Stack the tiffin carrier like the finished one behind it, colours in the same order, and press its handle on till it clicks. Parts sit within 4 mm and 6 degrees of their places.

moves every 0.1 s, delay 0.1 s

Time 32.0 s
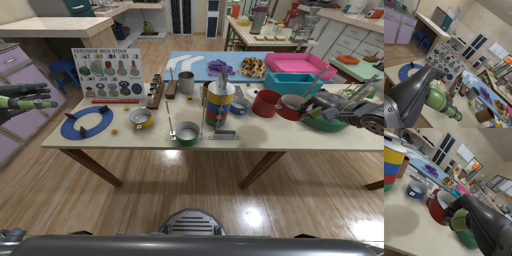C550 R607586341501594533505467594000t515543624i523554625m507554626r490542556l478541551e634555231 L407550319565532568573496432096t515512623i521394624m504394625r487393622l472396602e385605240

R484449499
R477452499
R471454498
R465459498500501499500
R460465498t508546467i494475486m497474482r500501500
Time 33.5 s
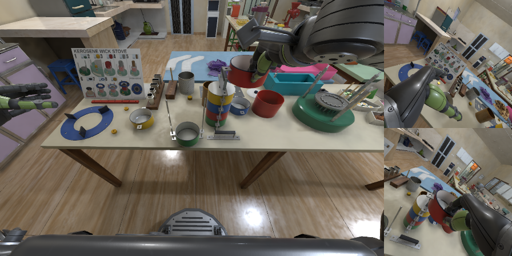C550 R541547336503594533509467594000t515543624i524554625m507554626r490543556l478542551e614524279 L407551319565532568573496432096t515512623i521394624m504394625r487393622l472396602e386605239

R448499496e452477529
R448499496e449480526
R447499496501501500500e446482523
R449500495e445486519
R451505495500501501500e448491516
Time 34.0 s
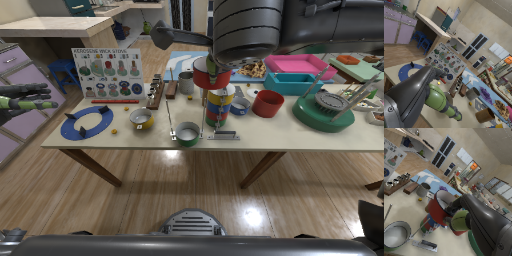C550 R512547334504594534511466593000t515543624i524554625m507554626r490543556l478542551e588511294 L407551319565532568573496432096t515512623i521394624m504394625r487393622l472396602e386605239

R456512496e452497513
R469522498
R480528498501500500500
R491528499
R497523499
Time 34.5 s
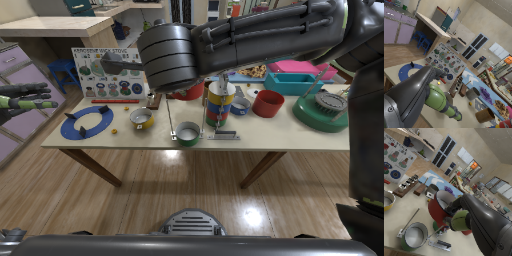C550 R494558333504594534512466593000t515543624i524554625m507554626r490543556l478542551e566511302 L407551319565532568573496432096t515512623i521394624m504394625r487393622l472396602e386605239

R500513499
hold
R501499499
Rt508546468m497474481
hold
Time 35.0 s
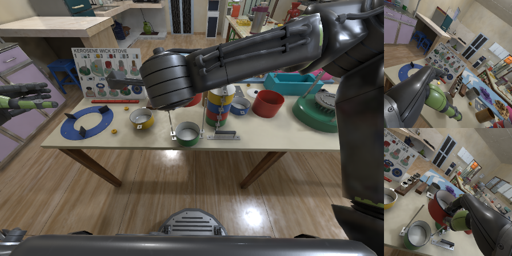C550 R493563333503594534512466593000t515543624i524554625m507554626r490543556l478542551e564514304 L407551319566532568573496432096t515512623i521394624m504394625r487393622l472396602e386605239

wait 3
R502498498
hold
R502498499
hold
hold
R502505500500501501500
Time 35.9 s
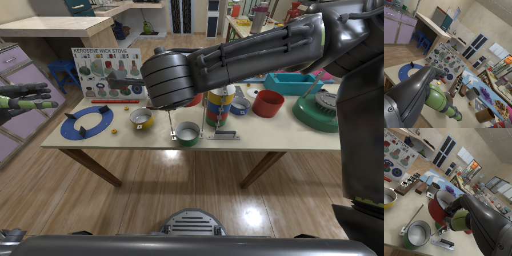C550 R494563333503594534512466593000t515543624i524554625m507554625r490543556l478542551e564514304 L407551319566532568573496432096t515512623i521394624m504394625r487393622l472396602e386605239

R502512500500502501500
R502516500500502501500e496505504
R501516499e496505503
R501516499e496507504
R501515499e496508504
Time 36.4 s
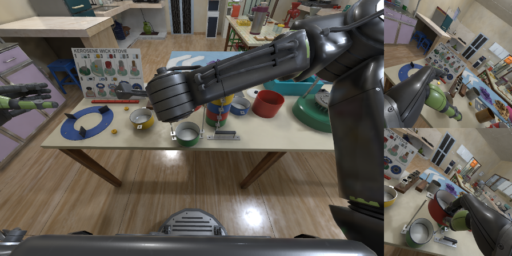C550 R494570333503594533515467593000t515543624i524554625m507554625r490543556l478542551e563517305 L407551319566532568573496432096t515512623i521394624m504394625r487393622l472396602e386605239

R501510499e497505503
R501507499e498504502
R501505499m497473480e498503502
R501505499e498503502
R501505500e498502501
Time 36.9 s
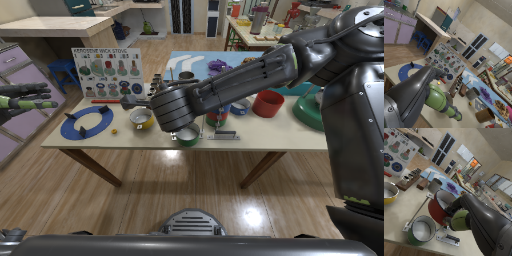C550 R494576333503594533515467593000t515543624i524554625m506554625r490543556l478542551e562520307 L407551319566532568573496432096t515512623i521394624m504394625r487393622l472396602e386605239

R501504500
R501502499
hold
hold
hold
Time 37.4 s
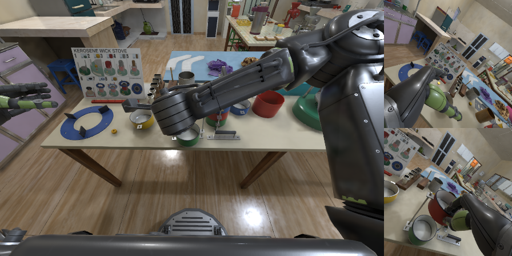C550 R494578333503594533515467593000t515543624i524554625m506554625r490543556l478542551e562521307 L407551319566532568573496432096t515512623i521394624m504394625r487393622l472396602e386605239

R501510499
R501523499
R501530499
R501530500500499500500
R501531500e493516506
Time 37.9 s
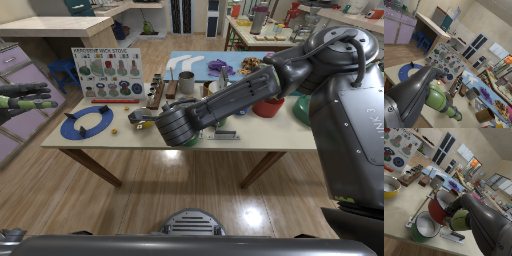C550 R494588333503594533514467593000t515543624i524554625m506554625r490543556l478542551e560526309 L407551319566532568573496432096t515512623i521394624m504394625r487393622l472396602e386605239

R501531499e491516505
R500531498e490517505
R500530499
R501526500
R501522499
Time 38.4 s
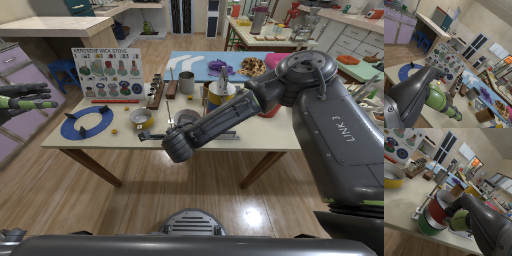C550 R494606333503594533514467593000t515543624i524554625m506554625r490543556l478542551e556536312 L407551319566532568573496432096t515512623i521394624m504394625r487393622l472396602e386605239

R501515499
R501508499
R501503499
hold
R501500499
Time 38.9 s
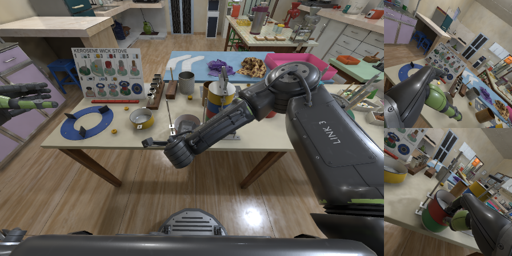C550 R494612333503594533514467593000t515543624i524554625m506554625r490543556l478542551e555541313 L407551319566532568573496432096t515512623i521394624m504394625r487393622l472396602e386605239

hold
Rt508545469i493476487m497473479
hold
Rt505536479i495481491m498478486
Rt501514495i498493497m499492496
Rt500499500i500501500m500501500
Rt500497500i500503500m500503500
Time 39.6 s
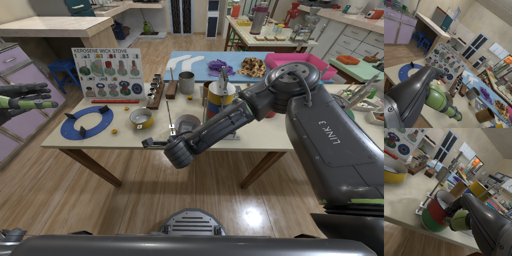C550 R494612332503594533514467593000t515542624i524554626m506555626r490543556l478542551e555542313 L407551319566532568573496432096t515512623i521394624m504394625r487393622l472396602e386605239

Rt500495500i500504500m500505500
Rt500484499i500515499m500514499r500499502l500499501
Rt500484499i500514499r500498506l501498505
Rt500489500i499508500m500507500r500499504l500499504
Rt500497500r500499503l500499503
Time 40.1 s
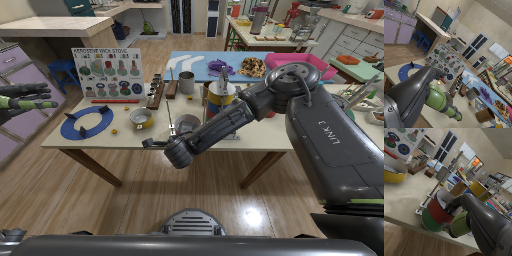C550 R494612332503594533514467593027t515527624i524569625m506569625r490541560l478540554e555542313 L407551319566532568573496432096t515512623i521394624m504394625r487393622l472396602e386605239

Ri500498500m500498500r500500502l500500502
hold
Ri500499500r500500502l501500502
Rr500500502
Rr500500502l500500502
Rr500500502l500500502
R501497500t500496500i500504500m500504500
R501487499r500499501e502489499
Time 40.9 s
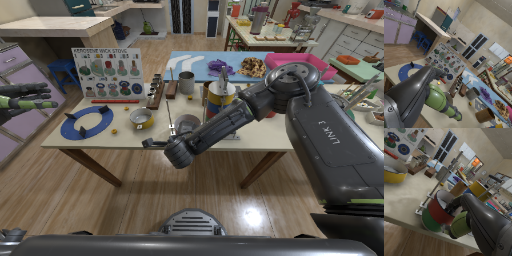C550 R494612332503594533514467593027t515526624i524567625m506567625r490541565l478539559e555542313 L407551319566532568573496432096t515512623i521394624m504394625r487393622l472396602e386605239

R501476499r500499501e503482497
R501468499e506479496
R501463499e508478495
R501456499e510474493
R502450499e511471491
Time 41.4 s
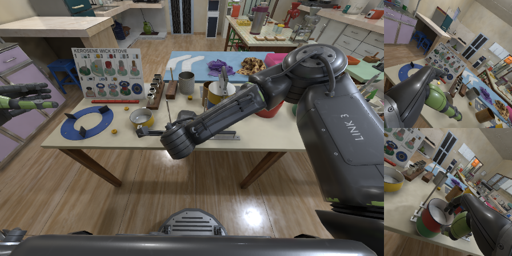C550 R494597332503594533514467593035t515522624i524571625m506571625r490540566l478539559e557533312 L407551319566532568573496432096t515512623i521394624m504394625r487393622l472396602e386605239

R504447501500499500500e515471489
R507447503e518472487
R512449506500498500500e524476486
R517450509500496500500e530480485
R524455514500495500500e537486484
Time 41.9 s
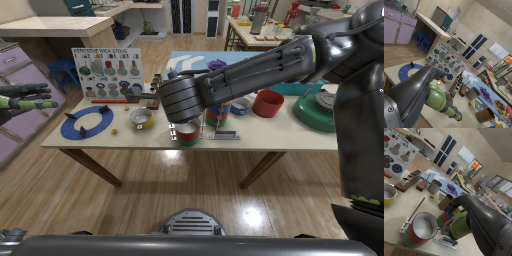C550 R498569335502594533511467594035t515522624i524571625m506571625r490540566l478539559e567518305 L407551319566532568573496432096t515512623i521394624m504394625r487393622l472396602e386605239

R530461519500494500500e541493483
R536468523500492500500e546501482
R540475525500491500500
R543483527501491500500
R544489528501491499500
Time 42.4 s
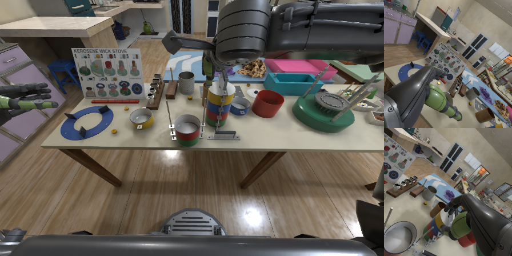C550 R515552347497595532498468595035t515522624i524571625m506571625r490540566l478539559e591516296 L407551319566532568573496432096t515512623i521394624m504394625r487393622l472396602e386605239

R545494528501491499500
R545497528500490500500e534519480
R546499529500490500500e530518480
R546499529501491500500e524518483
R546500528501491500500e519517486
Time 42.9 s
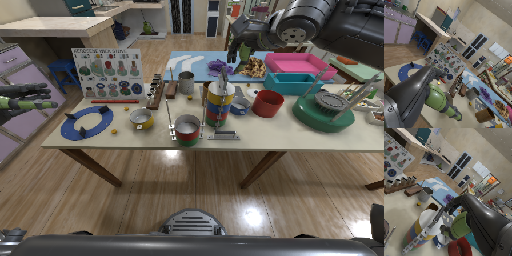C550 R539550362492595532481467593035t515522624i524571625m506571625r490540566l478539559e610526286 L407551319566532568573496432096t515512623i521394624m504394625r487393622l472396602e386605239

R545500528501490500500
R545502529501490499500
R544505529501491499500
R542512527501491500500
R539519525501491500500
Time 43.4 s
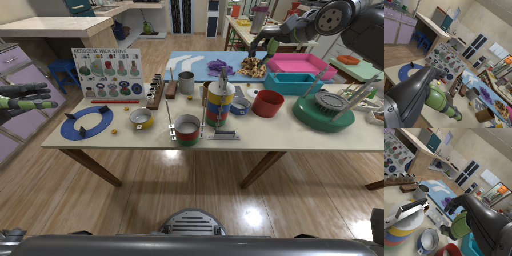C550 R562552378487594530465467588035t515522624i524571625m506571625r490540566l478539559e617535282 L407551319565532568573496432096t515512623i521394624m504394625r487393622l472396602e386605239

R535527521501493499500
R528533518501494499500
R521538514500495499500e499516504
R515541510500497499500
R510542506501498500500
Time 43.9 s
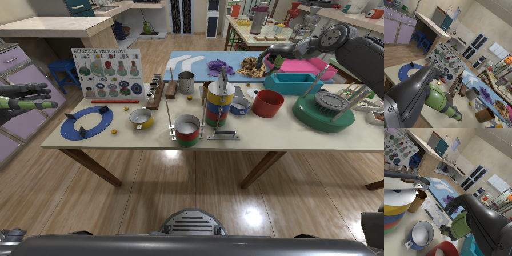C550 R578570388484594528455467583035t515522624i524571625m506571625r490540566l478539559e617545284 L407551319565532568573496432096t515512623i521394624m504394625r487393622l472396602e386605239

R506543503
R503543500
R501542499
R500542499e500514500
R499542500
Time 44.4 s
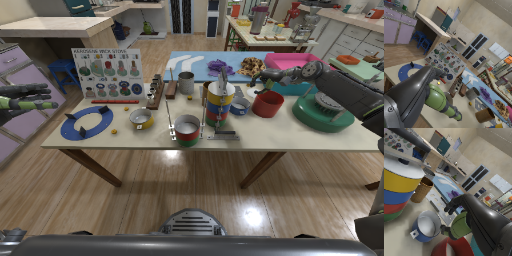C550 R580594390483594529454466582035t515522624i524571625m506571625r490540566l478539559e617556284 L407551319565532568573496432096t515512623i521394624m504394625r487393622l472396602e386605239

R500542500
R500541499
R500535499
R500525499
R500513499
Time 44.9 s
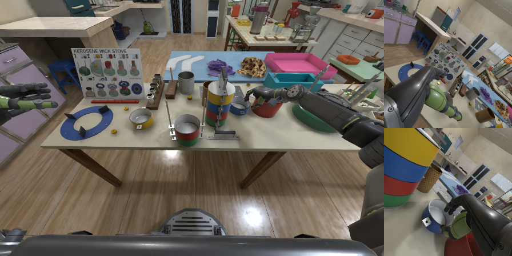C550 R580615390483594529454467582035t515522624i524571625m506571625r490540566l478539559e616565284 L407551319565532568573496432096t515512623i521394624m504394625r487393622l472396602e386605239

hold
R500499500
hold
R500499499
hold
R500500499t500504501i500495500m500495500
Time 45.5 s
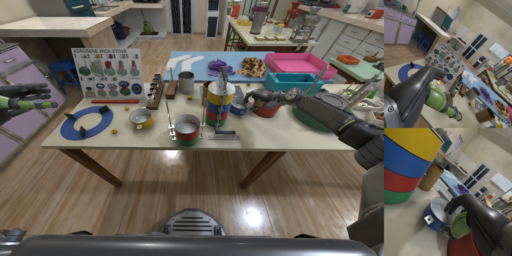C550 R580617390483594529454466582035t515522624i524571625m506571625r490540566l478539559e615567285 L407551319565532568573496432096t515512623i521394624m504394625r487393622l472396602e386605239

R500505500
R500511500t500504500i500495500m500495500
R500515500t500505500i500495500m500495500
R501515499t500505500i500495500m500495500
R501513499i500495500m500495500
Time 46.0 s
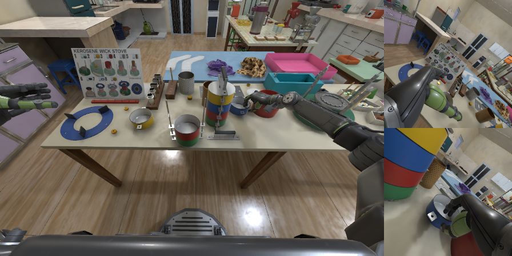C550 R580623390483594529453467582022t515527624i524565626m506565625r490540566l478539559e614570285 L407551319565532568573496432096t515512623i521394624m504394625r487393622l472396602e386605239

R500512499t500505500i500495500m500495500
R499507499t500505500i500495500m500495500
Rt500505500i500494500m500495500
Rt500505500i500494500m500495500
Rt500505500i500494500m500495500
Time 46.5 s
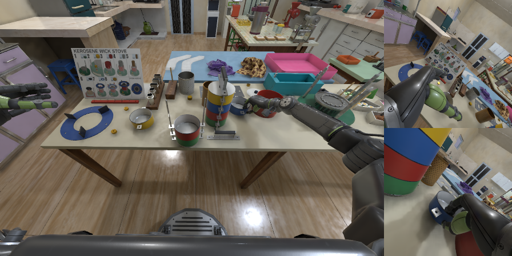C550 R580627390483594529453466582008t515534625i524557626m506557625r490540566l478539559e613573285 L407551319565532568573496432096t515512623i521394624m504394625r487393622l472396602e386605239

R501499499t500505500i500494500m500495500
Rt500505500i500497500m500495500e501495500
Rt501511496i498493497m499496497
R500500499500500499500t504531485i495483492m499488492r500501498l501500498
R500500500t508546470i493477487m498480486r500500497
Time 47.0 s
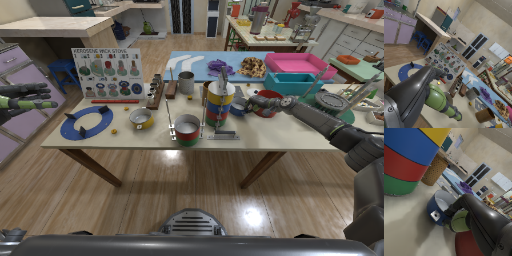C550 R580627390483594529454467582000t514537625i524551626m506553625r490540566l478539559e613572286 L407551319565532568573496432096t515512623i521394624m504394625r487393622l472396602e386605239

Rt510549465i494480487m497477484l501500497
Rt511550465i494479487m496475484r500500497
Rt511547467i493477486r500500497l501500498
Rt511546468m497473482l500500498
Rt512546468r500500497l500500498
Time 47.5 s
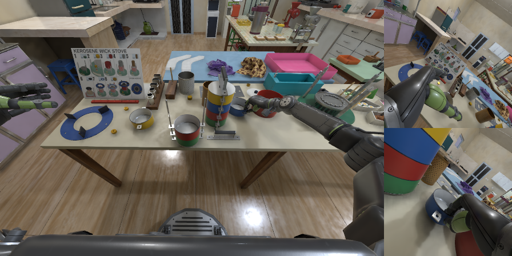C550 R580627390484594529453467582000t512541623i523550625m507554625r490540561l479540556e613572286 L407551319565532568573496432096t515512623i521394624m504394625r487393622l472396602e386605239

hold
R500497499r500501497l500501498
R500491499
R500486499
R500488499i493475486r500501498l500501498
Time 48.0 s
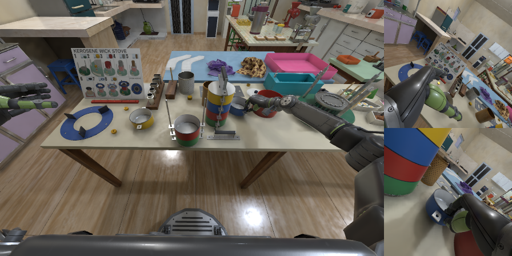C550 R580625390484594529453467582000t513541623i523550625m506553625r490541558l479541553e613571286 L407551319565532568573496432096t515512623i521394624m504394625r487393622l472396602e386605239

hold
hold
R500498499t513546468m497473481r499501499
hold
hold
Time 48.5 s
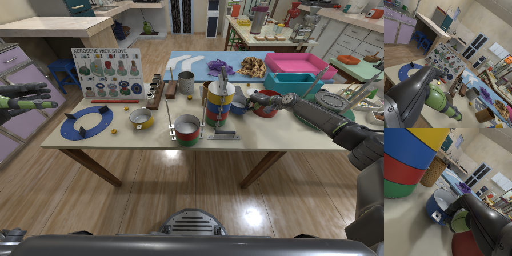C550 R580624390484594529453467582000t513541623i523550625m507553625r490542556l478541551e614570286 L407551319565532568573496432096t515512623i521394624m504394625r487393622l472396602e386605239

hold
hold
R499498499
hold
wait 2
R500485498
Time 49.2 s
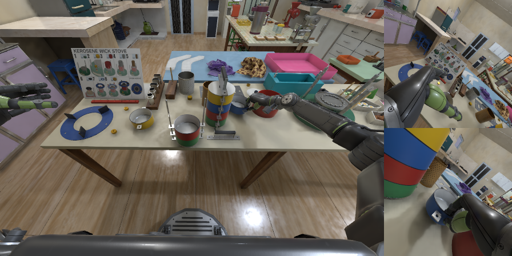C550 R580623390484594529453467582000t513541623i523550625m507553625r490542556l478541551e614569286 L407551319565532568573496432096t515512623i521394624m504394625r487393622l472396602e386605239

R500471498
R500458499t514547467m497472480r500501500
R499451499
R499446499
R500447498e504477497
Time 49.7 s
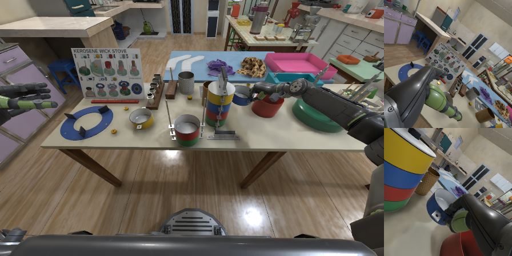C550 R580605390484594529453467582000t513541623i523550625m506553625r490543556l478541551e616562285 L407551319565532568573496432096t515512623i521394624m504394625r487393622l472396602e386605239

R500447498e503475499
R500447498
R500447498
R500446499
R500446499
